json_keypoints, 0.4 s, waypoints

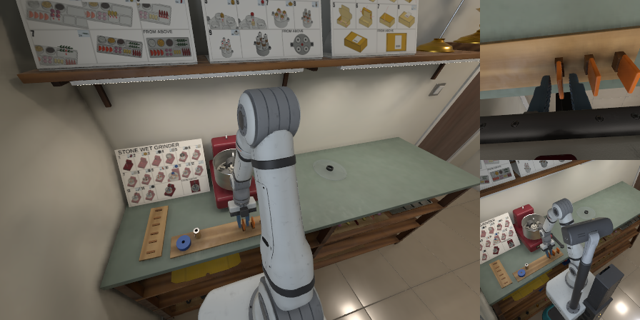R 377 6 55, -26 1 -97, -3 -100 0, 25. Base. Camera 6 127 731, 75 -21 -63, -27 -96 0
{"arm": {"points": [407.5, 5.8, 171.4, 377.6, 28.8, 55.4, 376.3, -15.8, 55.5]}, "base": [0.0, 0.0, 0.000]}

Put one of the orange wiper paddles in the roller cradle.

{"arm": {"points": [407.3, 6.2, 171.6, 377.3, 16.5, 55.4, 376.7, -3.5, 55.5]}, "base": [0.5, 0.0, 0.000]}
